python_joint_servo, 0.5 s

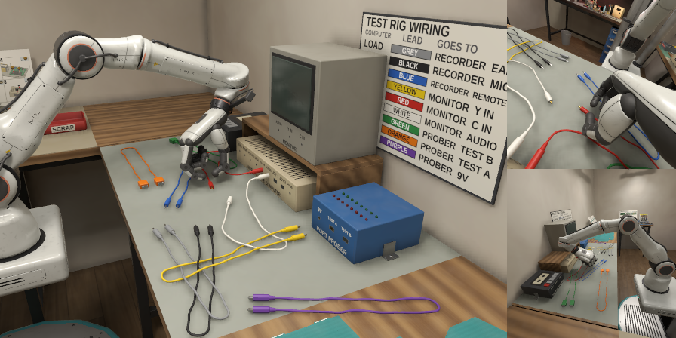R joints -3 35 74 -67 137 134, 572 -70 17, 3 -31 -95, -100 -6 -1, 6, tips 25 47 155, 26 86 157, 9 62 105, -14 57 94, -30 55 85. Torso joints 355. Base. Camera 223 -1093 519, 39 83 -40, 90 -43 0
arm.servo_j([-0.058, 0.615, 1.298, -1.170, 2.396, 2.346])
arm.gripper.move(0.006)
arm.move_thumb(0.025, 0.047, 0.155)
arm.move_index(0.026, 0.086, 0.157)
arm.move_middle(0.009, 0.062, 0.105)
arm.move_ring(-0.014, 0.057, 0.094)
arm.move_little(-0.030, 0.055, 0.085)
torso.move(0.355)
base.move(0.000, 0.000, 0.000)

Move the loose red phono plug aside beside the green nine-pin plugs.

arm.servo_j([-0.042, 0.633, 1.319, -1.127, 2.323, 2.392])
arm.move_thumb(0.025, 0.046, 0.155)
arm.move_index(0.025, 0.086, 0.157)
arm.move_ring(-0.014, 0.056, 0.093)
arm.move_little(-0.030, 0.055, 0.084)
